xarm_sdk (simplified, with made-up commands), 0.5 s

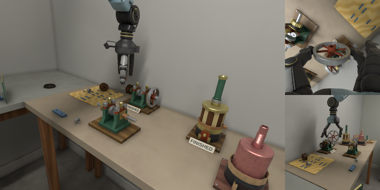R 758 -79 1042, -3 0 -100, 91 42 -3, 102, tips 0 -66 176, 30 102 174, 0 59 178, -30 95 176. Base. Camera 68 -464 1253, 87 35 -36, 40 -91 9
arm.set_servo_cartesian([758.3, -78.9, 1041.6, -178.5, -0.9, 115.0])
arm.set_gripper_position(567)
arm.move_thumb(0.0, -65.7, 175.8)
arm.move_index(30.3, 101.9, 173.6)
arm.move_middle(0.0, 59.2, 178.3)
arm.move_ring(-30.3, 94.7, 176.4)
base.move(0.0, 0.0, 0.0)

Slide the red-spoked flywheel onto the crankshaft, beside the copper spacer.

arm.set_servo_cartesian([684.1, -176.5, 1051.6, -173.6, -2.4, 101.6])
arm.set_gripper_position(483)
arm.move_thumb(0.0, -29.5, 172.8)
arm.move_index(30.3, 101.4, 173.9)
arm.move_middle(0.0, 5.1, 166.3)
arm.move_ring(-30.3, 94.8, 176.2)
base.move(0.1, 0.0, 0.0)
